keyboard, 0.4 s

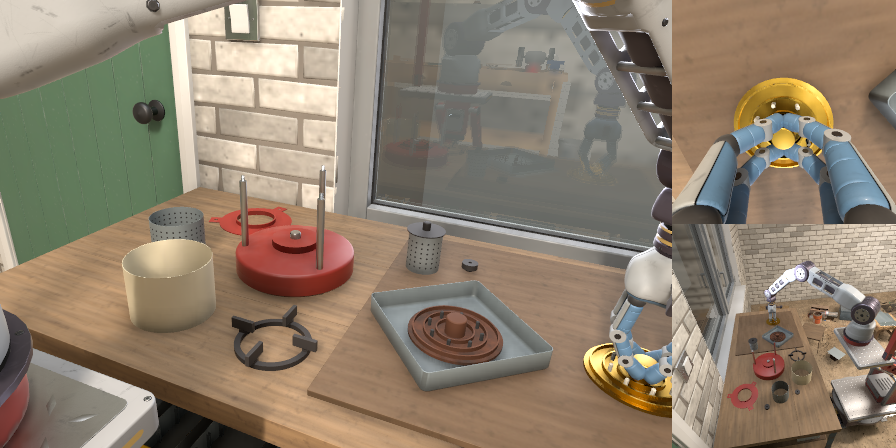R 392 368 471, 0 100 0, -87 0 50, 0, tips 19 -6 145, 18 5 145, -18 5 145, -18 -6 145. Camera 402, 1 39 92, 100 -4 0

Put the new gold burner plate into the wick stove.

> r12
